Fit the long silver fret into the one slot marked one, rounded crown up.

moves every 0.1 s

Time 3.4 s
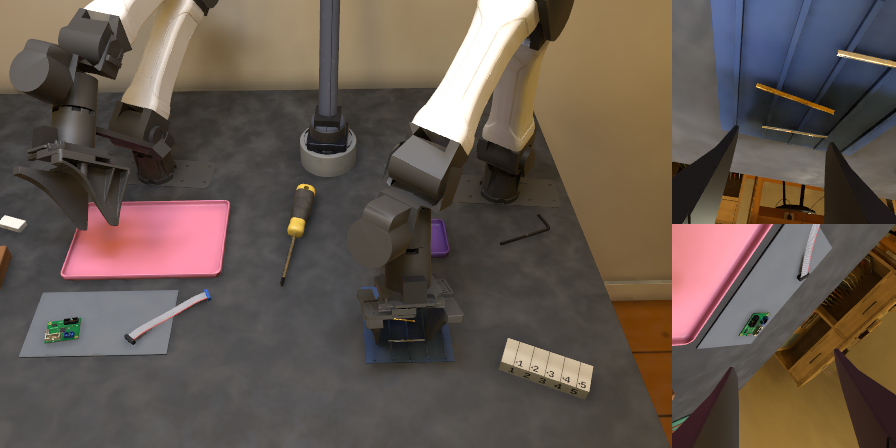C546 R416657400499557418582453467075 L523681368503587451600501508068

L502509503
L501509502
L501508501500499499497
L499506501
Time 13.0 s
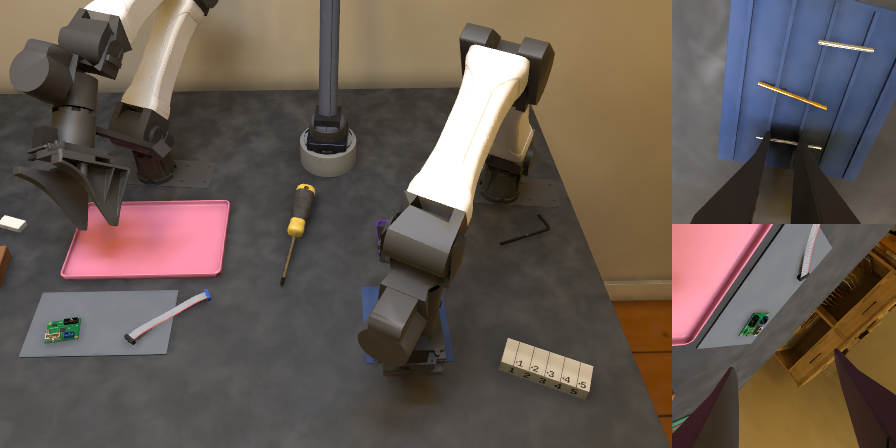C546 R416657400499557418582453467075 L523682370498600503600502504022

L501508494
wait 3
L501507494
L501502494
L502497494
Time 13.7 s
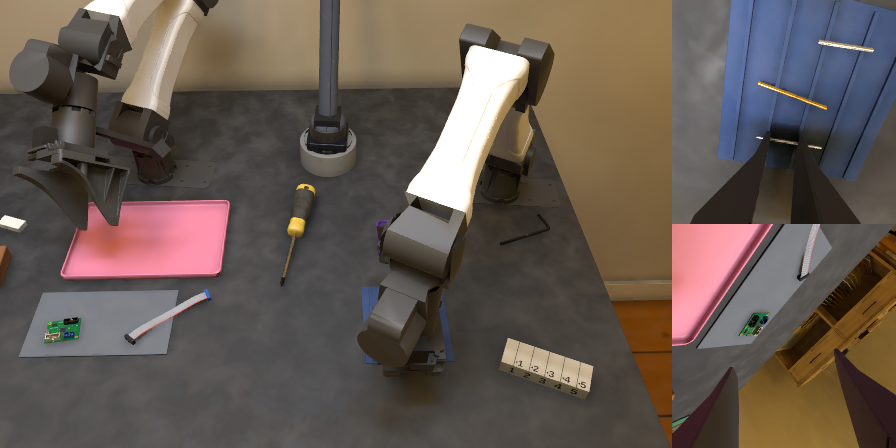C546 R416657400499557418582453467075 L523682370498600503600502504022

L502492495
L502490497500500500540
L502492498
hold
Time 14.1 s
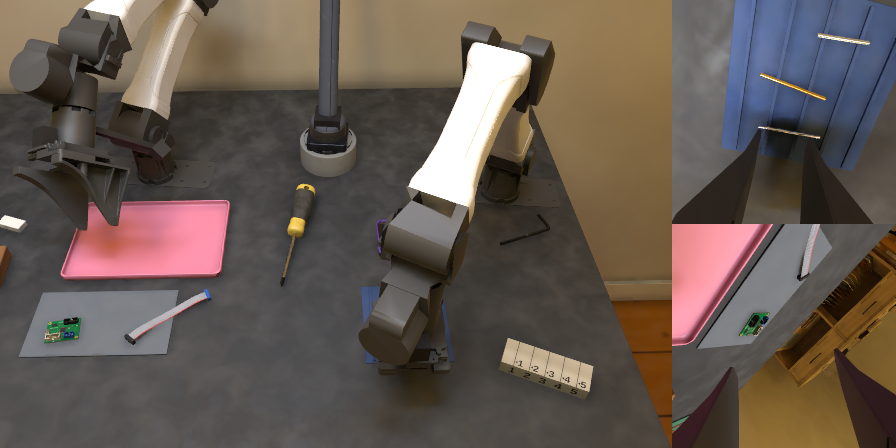C546 R416657400499557418582453467075 L523680369498600504600502504046

hold
hold
hold
L501497497495501500500
L501497497490501500500
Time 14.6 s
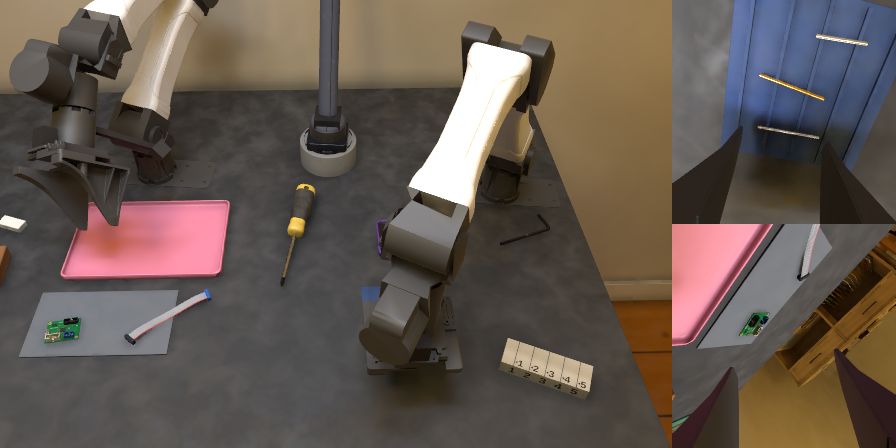C546 R416657400499557418582453467075 L523680369498600503600502504062

L502498498484500500500
L501498500480500499500
L499498500478500499500
L498499499478500499500
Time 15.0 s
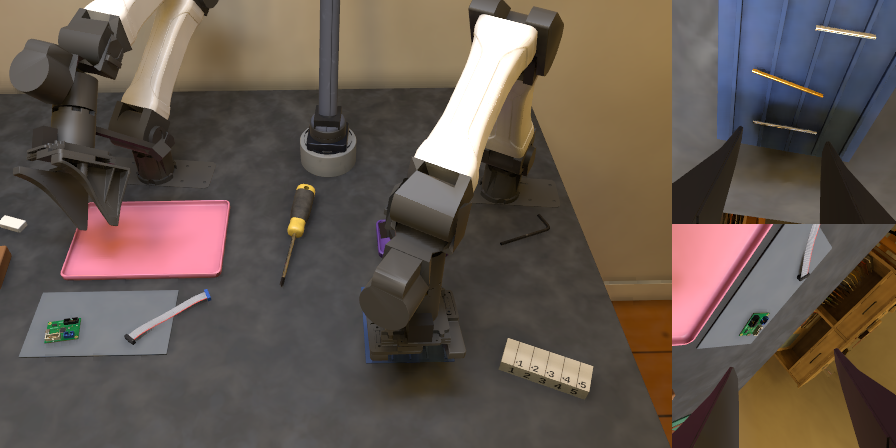C546 R416657400499557418582453467075 L524680368499598481600501503062

L500500499478500499500
L501501500479500499500
L501500501482499500500
L500500500487499500500
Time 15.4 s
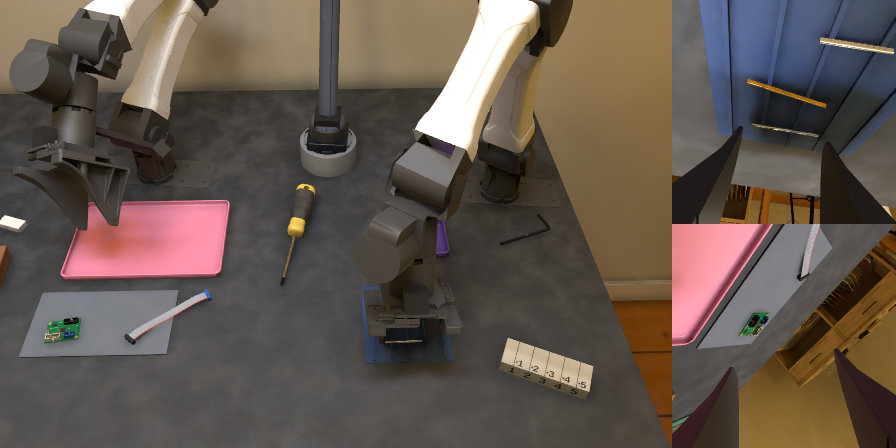C546 R416657400499557418582453467075 L524681368500590457600501503062

L499499499492500500500
L499498500496500500500
hold
L500497500
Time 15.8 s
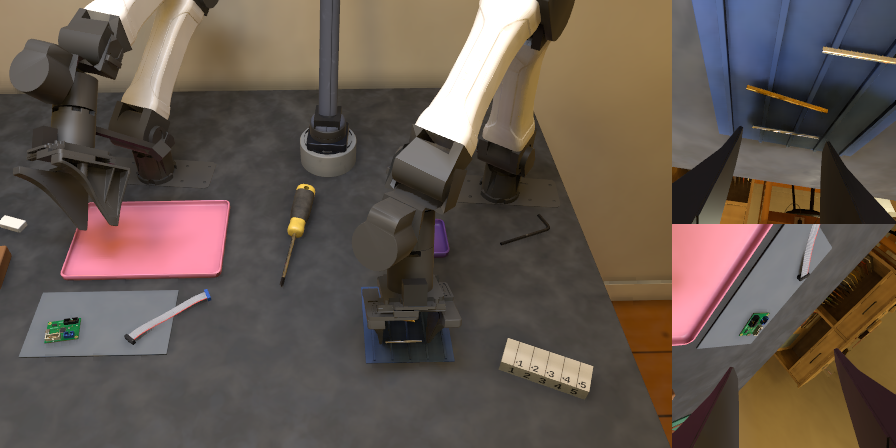C546 R416657400499557418582453467075 L524682368501588452600501503062

L500498500
L500501501
L499504501497499500500
L499504501
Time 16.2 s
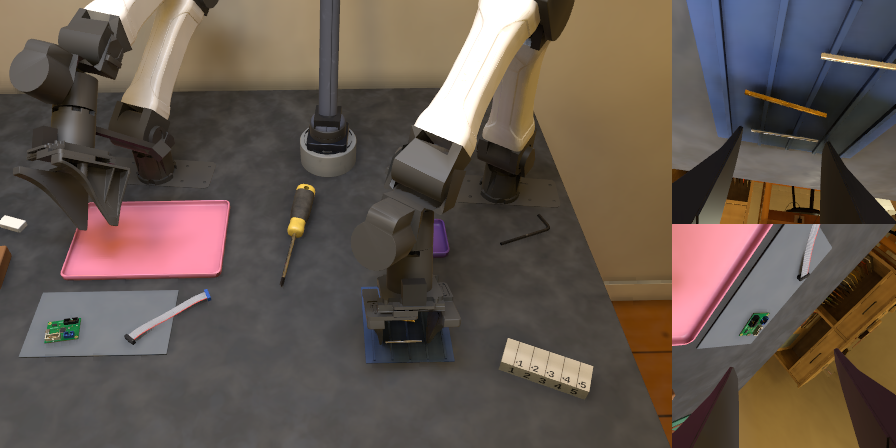C546 R416657400499557418582453467075 L524682369502587451600500503062

L499503500498499500497
hold
L498503500499499501497
L497506501500499501500
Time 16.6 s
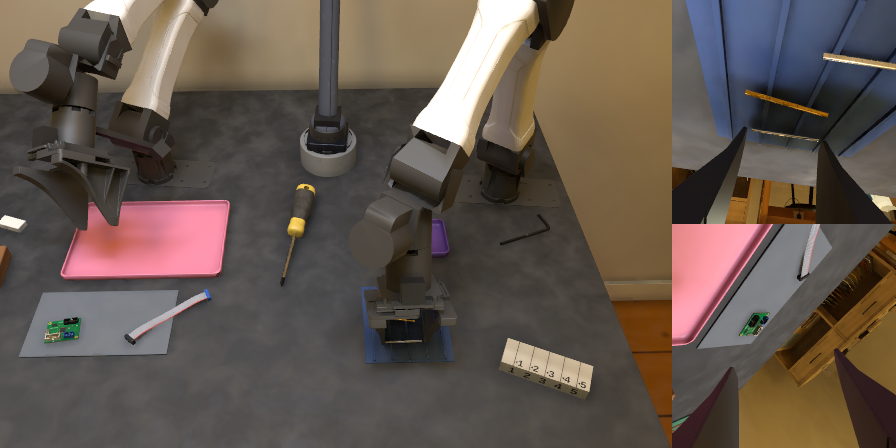C546 R416657400499557418582453467075 L523682368502587450600500503056

L498509502
L499510503501500500500
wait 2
L497503501500501501500
L495497499499501502497
L494496499
L494497499
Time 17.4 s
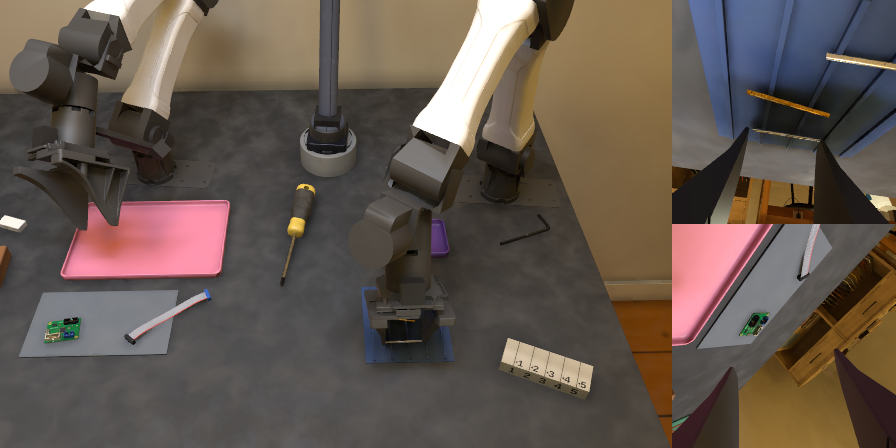C546 R416657400499557418582453467075 L523682368502587450600500503053

L495502500500501502500
L497506500501501501500
L498508501
L498509503502501499500
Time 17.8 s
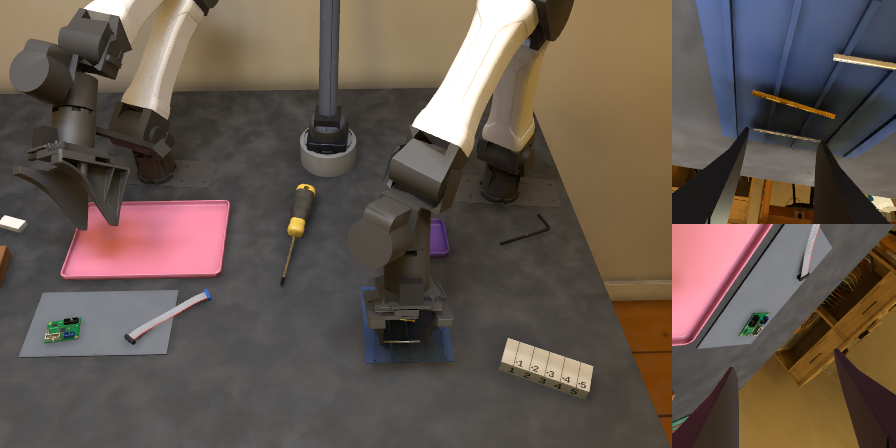C546 R416657400499557418582453467075 L523683368501587450600501503053

hold
L500507503
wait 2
L499507503502501499497
hold
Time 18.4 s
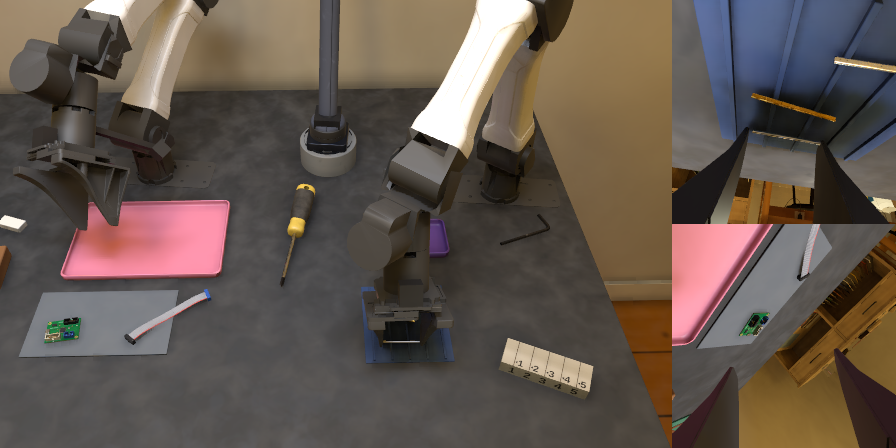C546 R416657400499557418582453467075 L522683368501587450600501503050

L500507503502500499497
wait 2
L500507503502501499496
L500507503502501499509
hold
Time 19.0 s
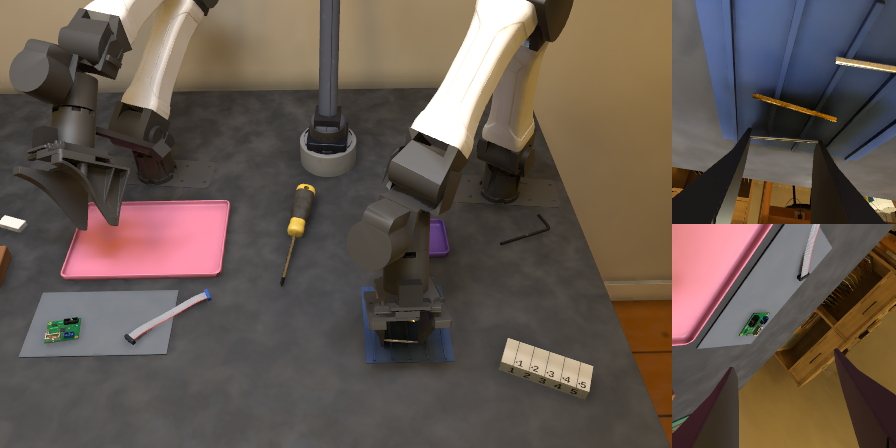C546 R416657400499557418582453467075 L523683368501587450600501503049

hold
hold
hold
L500507503502500499510
L500507503502500499503
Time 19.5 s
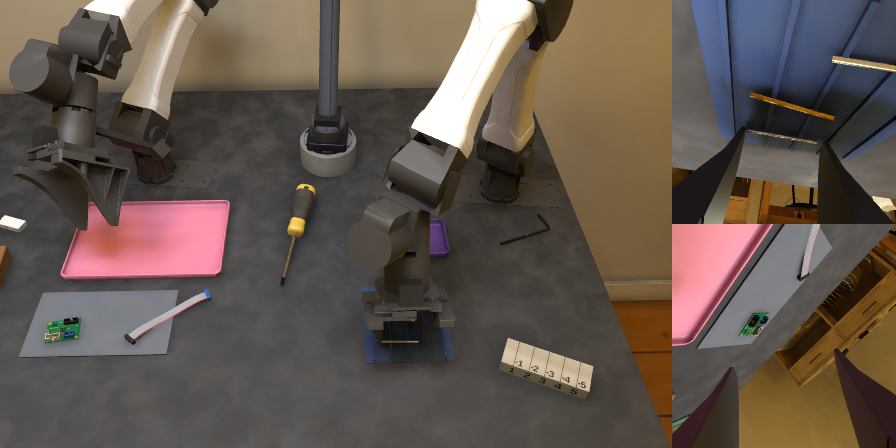C546 R416657400499557418582453467075 L523683368502587450600500503059

L499507503502501500497
hold
L498507503
L498507503502501500497
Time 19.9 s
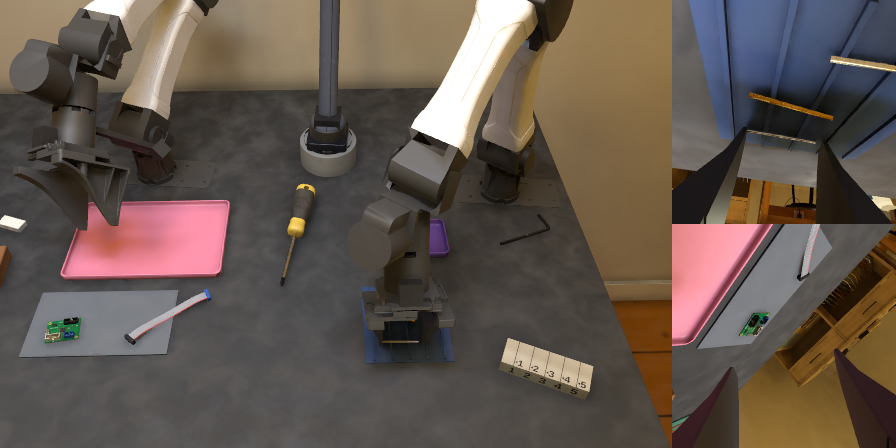C546 R416657400499557418582453467075 L523683368502587450600500503056

hold
hold
hold
hold
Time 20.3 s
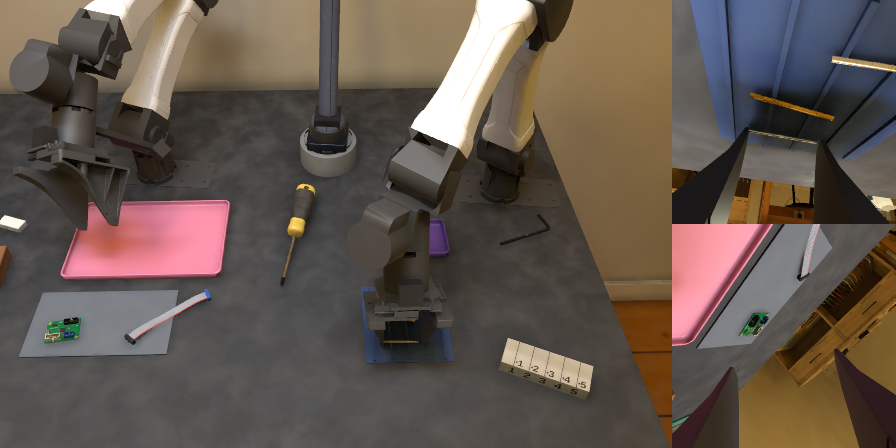C546 R416657400499557418582453467075 L523683368502587450600500503053

L499507503502501500497
hold
L498507504502501500497
hold
L499507503
L499507503502500500496
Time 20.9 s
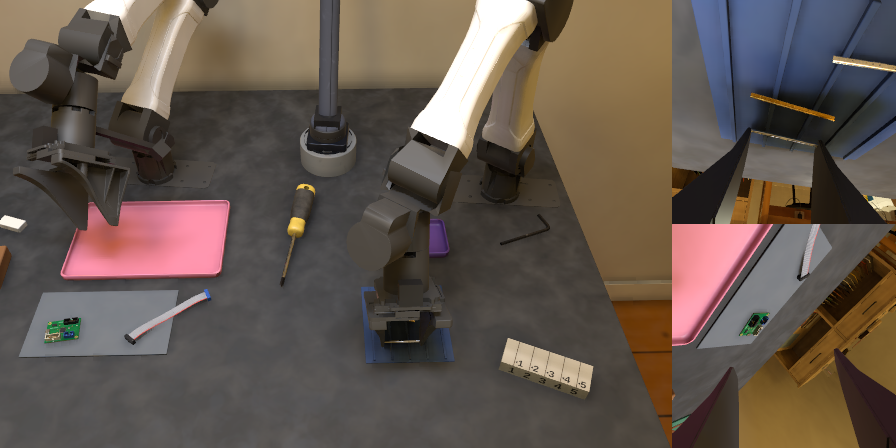C546 R416657400499557418582453467075 L523683368502587450600500503049

L499507503502501500509
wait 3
L499507503502500500509
hold
L499507503
hold
L499501502501500500490
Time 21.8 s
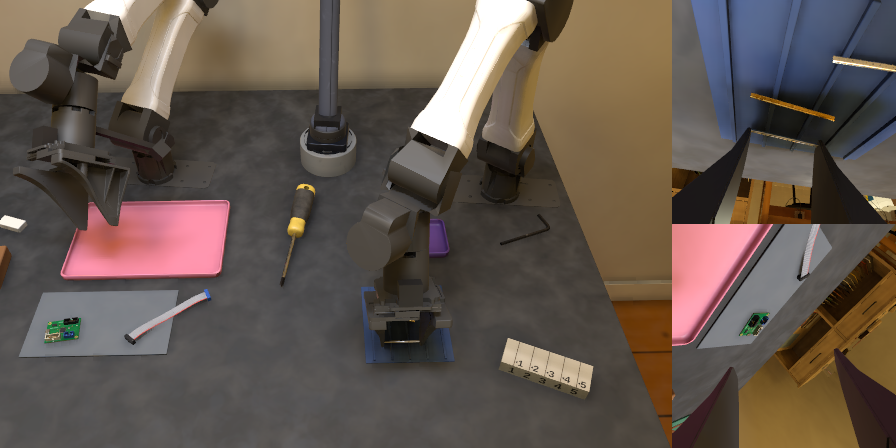C546 R416657400499557418582453467075 L523683368502587450600500503050

L499491499500500500500
L502481497501498501500
L505474496503495503500
L511471493506490506500
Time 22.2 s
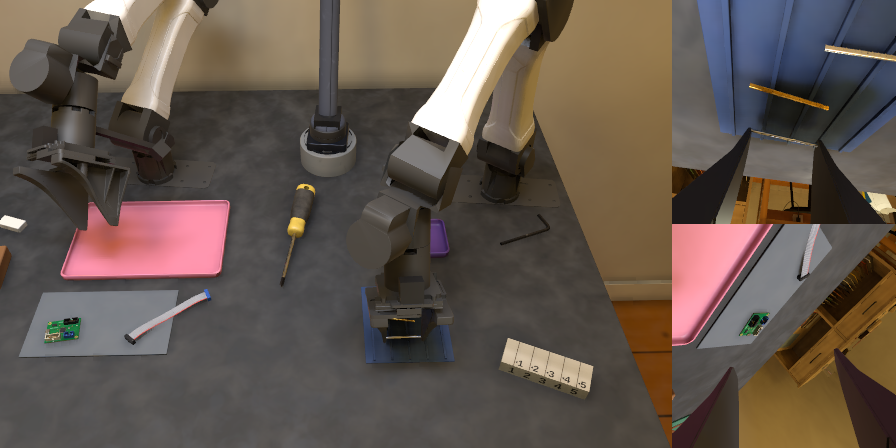C546 R416657400499557418582453467075 L524680368503588453600499505049

L520472490511483508500
L527476489515477510500
L530483491518474512500
L532493494521473512500
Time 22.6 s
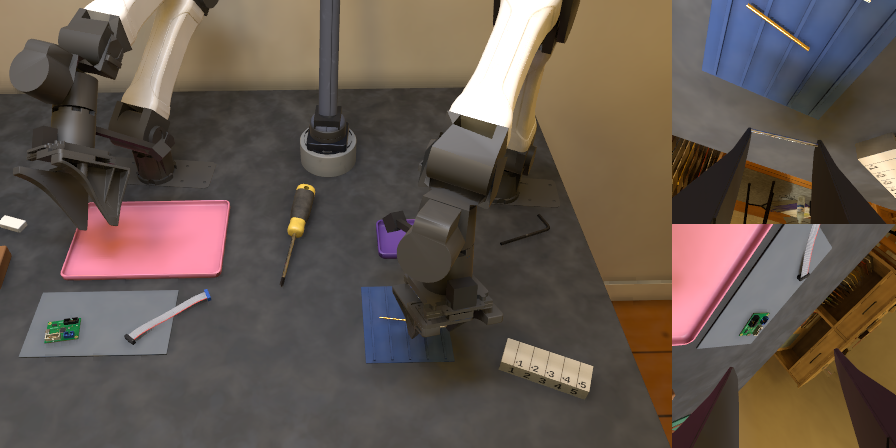C546 R416657400499557418582453467075 L533671365502595469595508530049

L533498497522472513500
L532499496521471513500
L531499496519470514500
L530500494518470514500
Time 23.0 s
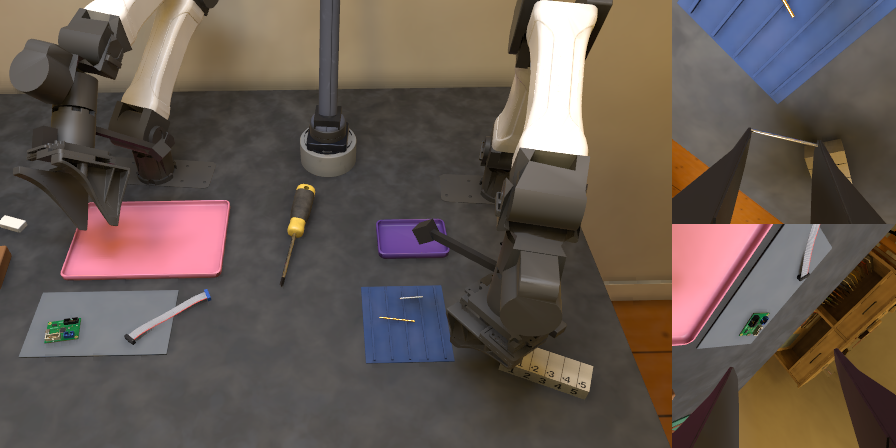C546 R416657400499557418582453467075 L545671363493600494576510564049

L530502495518470514500
L528504495517471514500
L524505495515474513500
L519506495511479510500
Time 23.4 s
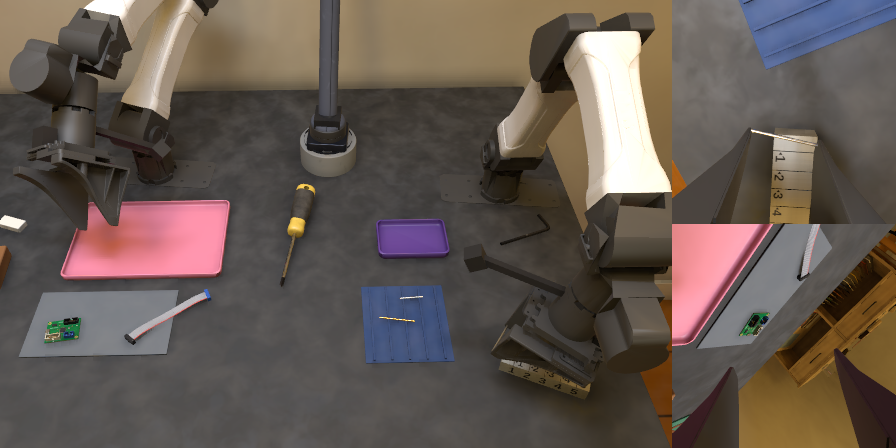C546 R416657400499557418582453467075 L556672362476597509547504588049

L514506495508484508500
L509505496505490505500
hold
L501502499502497502500
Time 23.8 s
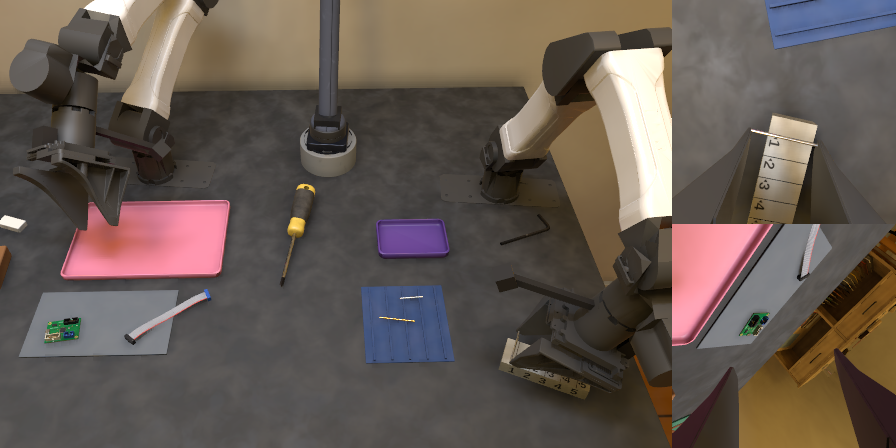C546 R416657400499557418582453467075 L559674361469594511535501594049

L500500499
hold
L501503500
L502506501501499502500
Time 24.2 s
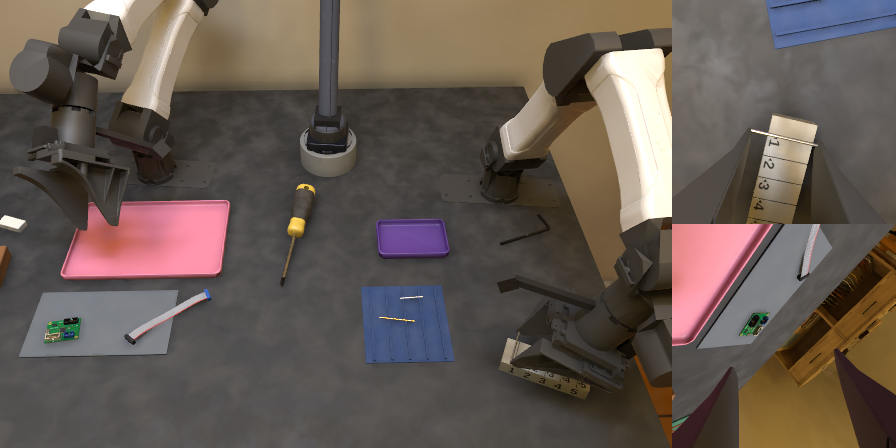C546 R416657400499557418582453467075 L560674361468594511534501594049

L503511503
L504516505501500503500
L504517507501501504500
L504515506
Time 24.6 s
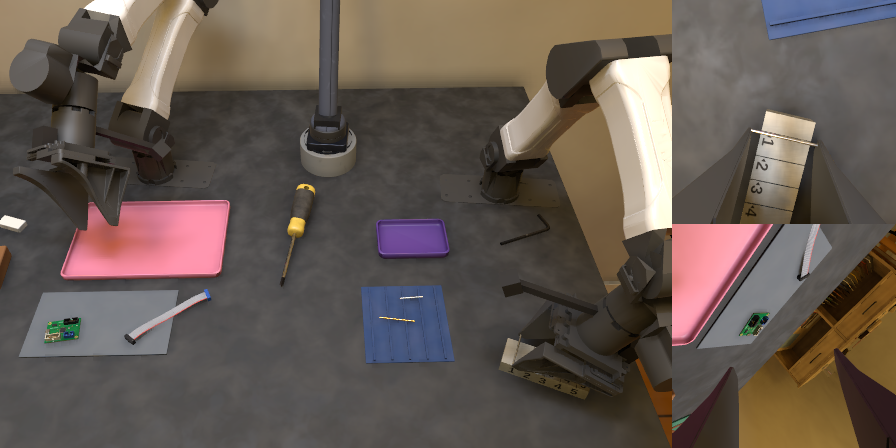C546 R416657400499557418582453467075 L561678362466593511534502594049

L502511504
hold
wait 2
L499505500
L499506499
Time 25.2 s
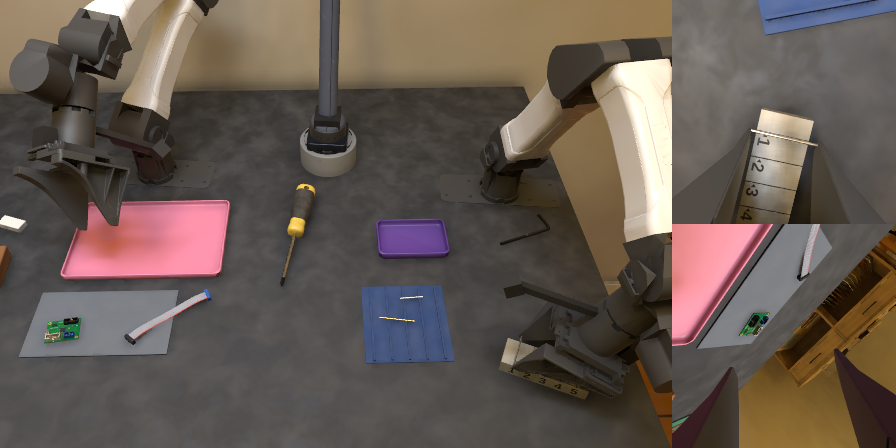C546 R416657400499557418582453467075 L562679363466593511535502594049

L499507498
L499506498
hold
L500504497
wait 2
L498505501502500501500
L497506505503501501500
L498507505
L497507505504500501500
hold
L497507505504500502500
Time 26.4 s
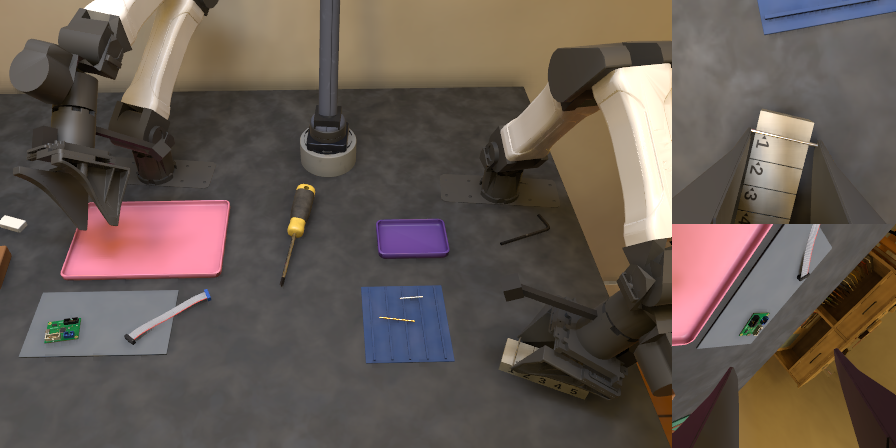C546 R416657400499557418582453467075 L561680363465593512535501594049

L496507505
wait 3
L496507505504501501500
hold
hold
L495507506
L495507506504501502500
L495507506
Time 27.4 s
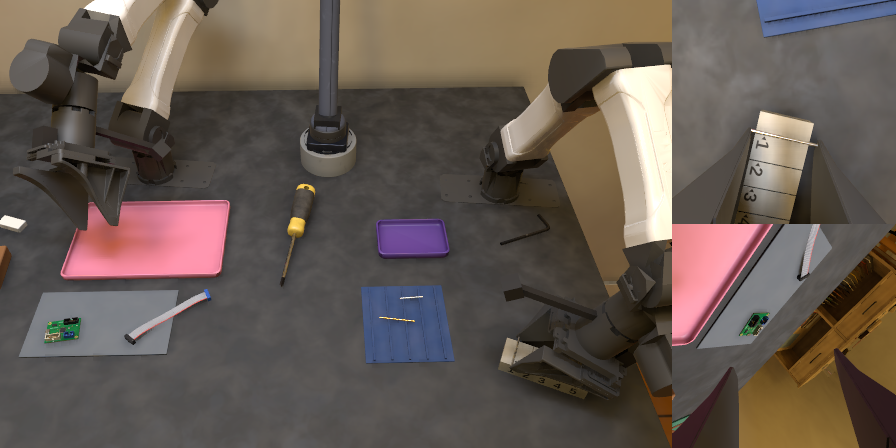C546 R416657400499557418582453467075 L561680363464592513534500594049

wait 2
L498503503502501501500
L499499501500500500500
L500495499499500500500
L500491498497500500500
L499490498
hold
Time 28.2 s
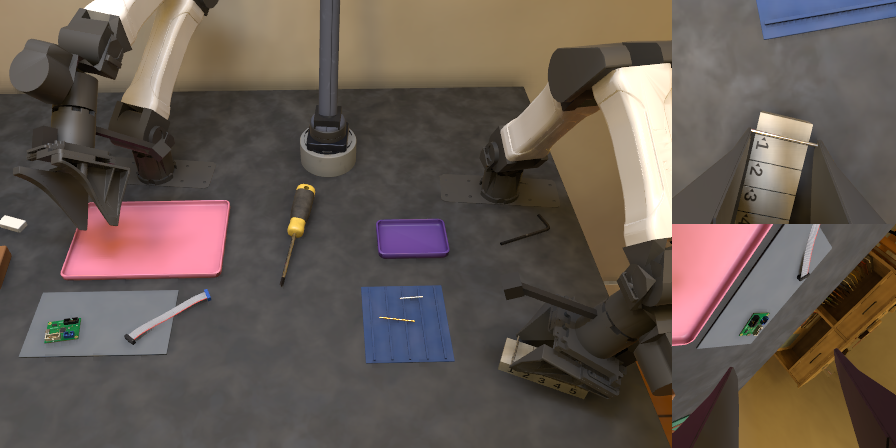C546 R416657400499557418582453467075 L561679363464592512534501594049

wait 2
L500494499498501499500
L500496499
L501499499
L501501498498501499500
L501504499499502499500
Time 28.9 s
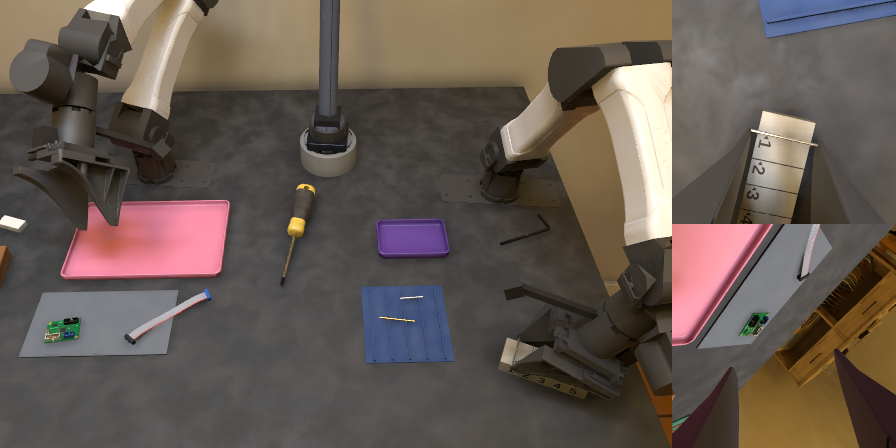C546 R416657400499557418582453467075 L561679363464593511535502594049

L502506500500502499500
L502507500
L501507500501502499500
hold
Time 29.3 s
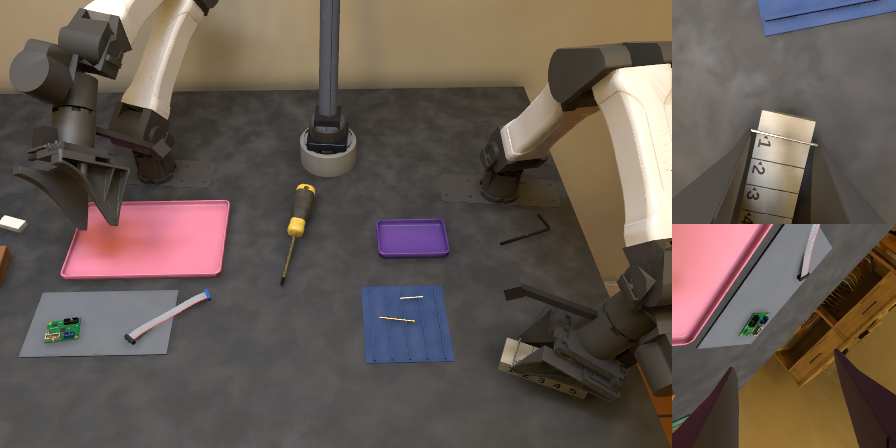C546 R416657400499557418582453467075 L561680363465593512536502593049

hold
L499507502502501500500
L497507505503501501500
L496507506504501501500
hold
hold
L497507505
L496507505
L496507506504501501500
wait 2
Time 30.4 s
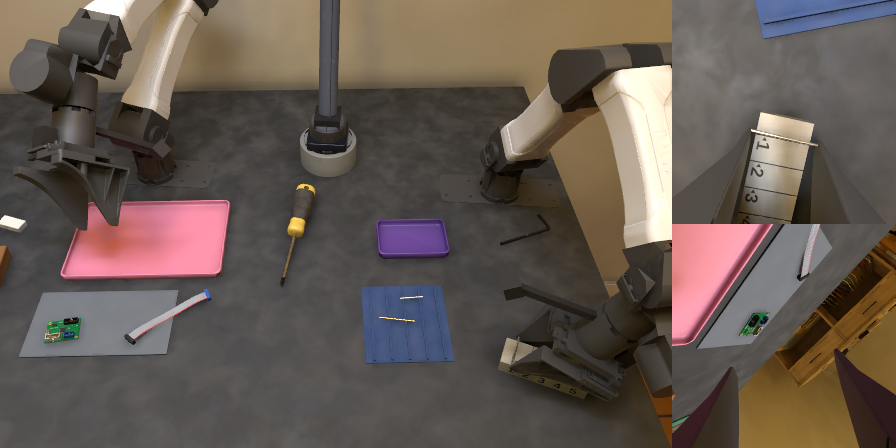C546 R416657400499557418582453467075 L561680363464593512535501594049

hold
L503510501501501498500
L508512497500500496500
L509512496499500495500
L507512497
L507512497
hold
L508512496
L508512496499501495500
hold
hold
L509512495
L509512495
L509512495498501494500
hold
L510512495
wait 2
L509508494498500495500
L509505493
L509505493497499495500
hold
L509506493498498495500
hold
L509505493
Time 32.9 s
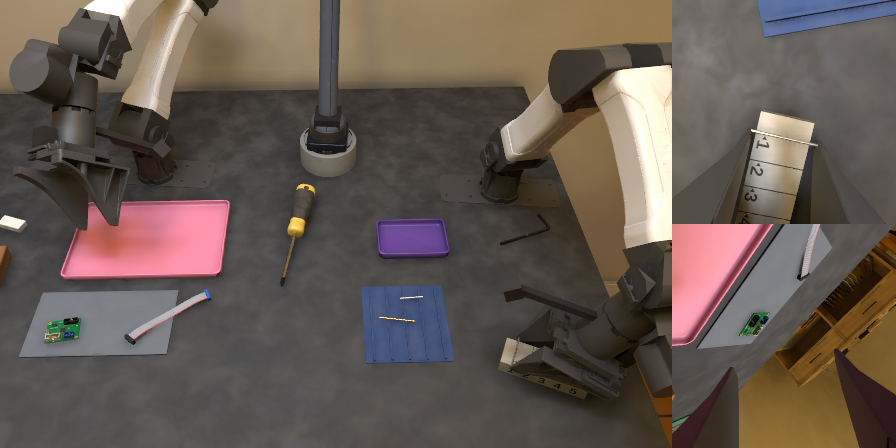C546 R416657400499557418582453467075 L561680363465593512534500594049

hold
hold
L510505493
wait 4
L510505493
hold
hold
hold
L511506494
hold
hold
hold
L510505494
hold
L511505493
hold
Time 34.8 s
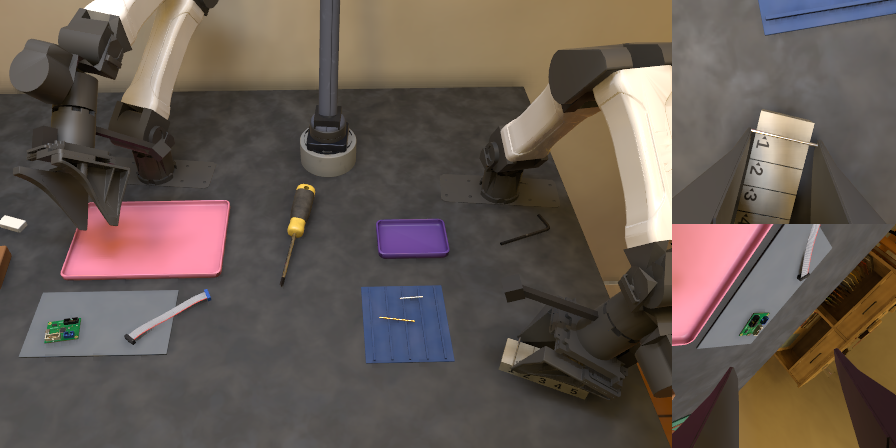C546 R416657400499557418582453467075 L562680363465593512533500594049

L510504493496499496500
hold
hold
L507503496498500496500
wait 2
L507509498500500496500
L507515500503501495500
L510521500504501493500
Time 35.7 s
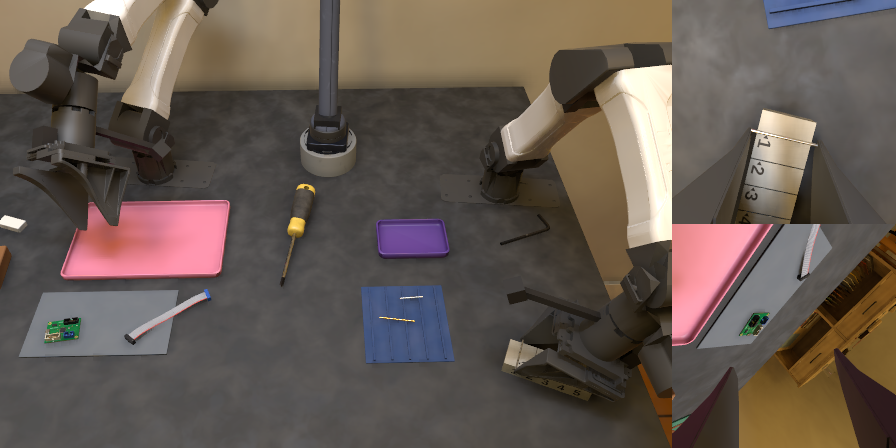C546 R416657400499557418582453467075 L562680362466593512533500594049

L513526500503501491500
L514526500
L514526501
L513526501503502491500
hold
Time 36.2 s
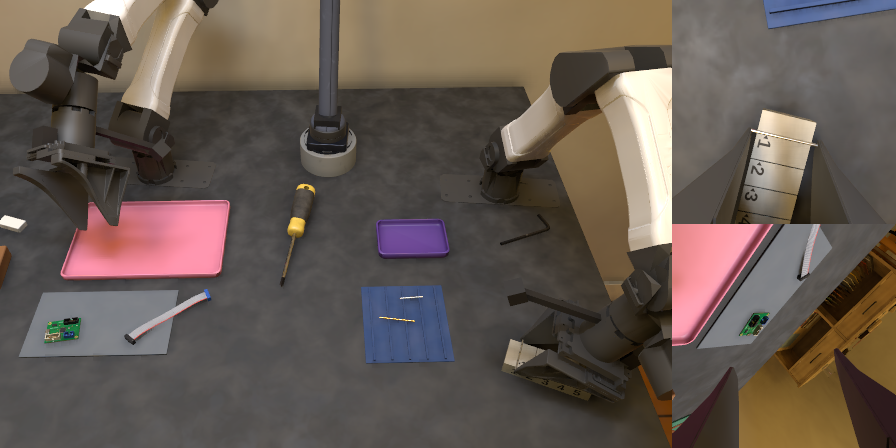C546 R416657400499557418582453467075 L563681362466593513533499594049

hold
L507513500501501495500
L502503500500501499510
L501501500500500500509
L501502499
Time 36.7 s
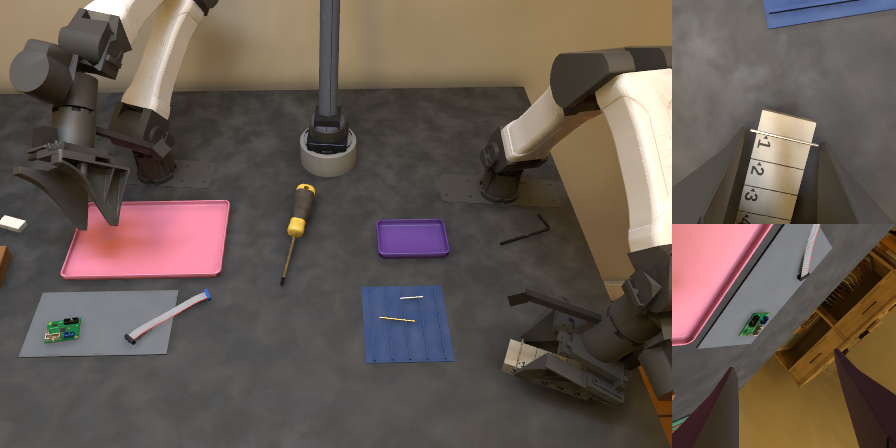C546 R416657400499557418582453467075 L562680362465593513533499594058

hold
L502501499
L502494498
L501485497498501498500
L503477497
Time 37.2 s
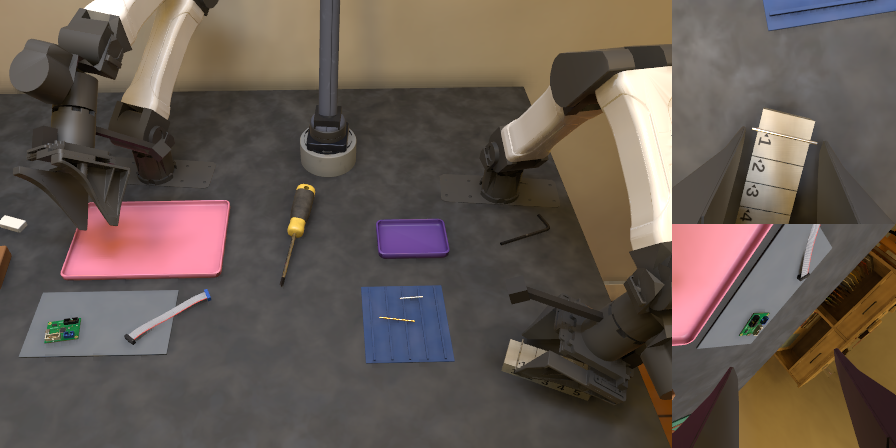C546 R416657400499557418582453467075 L562678362465593513533499594058

L505469497
L504459496
L505453496
L506457497498500499500
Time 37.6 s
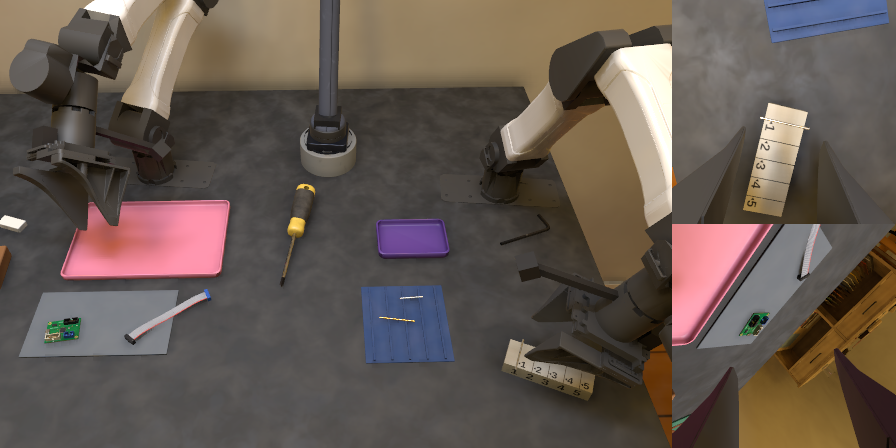C546 R416657400499557418582453467075 L563665361466593513534499594058

L506468499
L505480500
hold
hold
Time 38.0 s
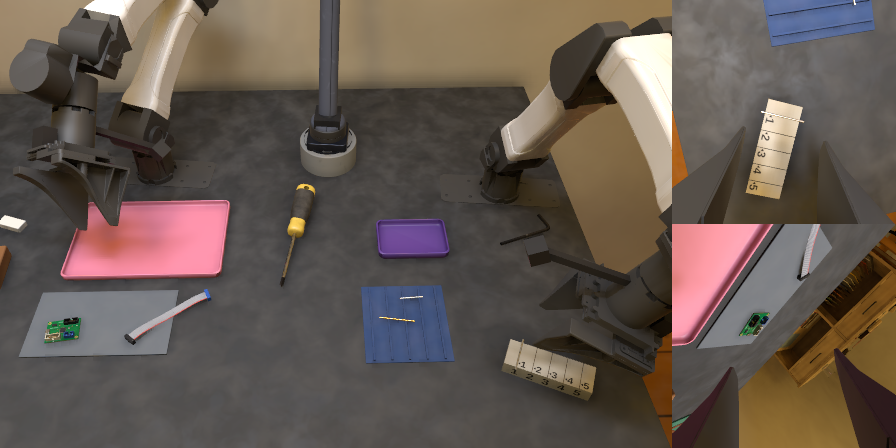C546 R416657400499557418582453467075 L564660361465593513533499594058

hold
hold
hold
hold
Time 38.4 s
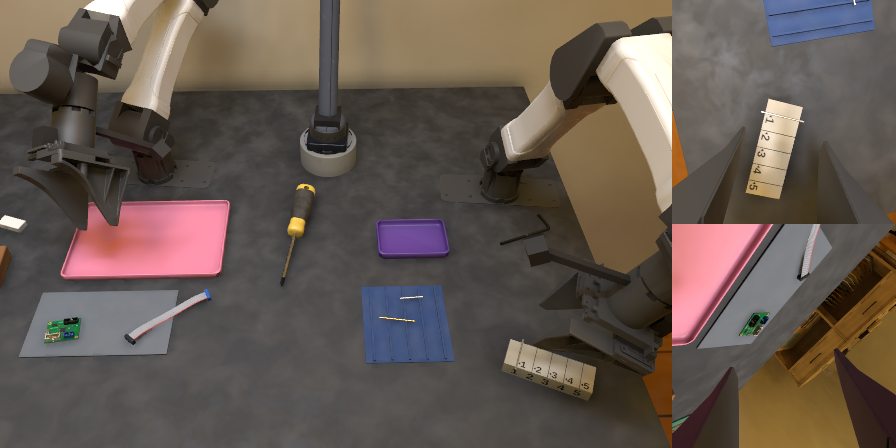C546 R416657400499557418582453467075 L564660361465593513533499594058

hold
hold
hold
hold
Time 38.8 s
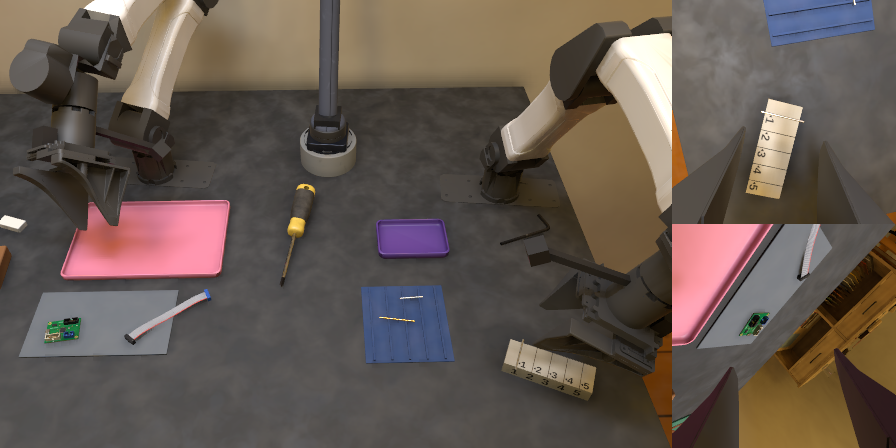C546 R416657400499557418582453467075 L564660361465593513533499594058

done
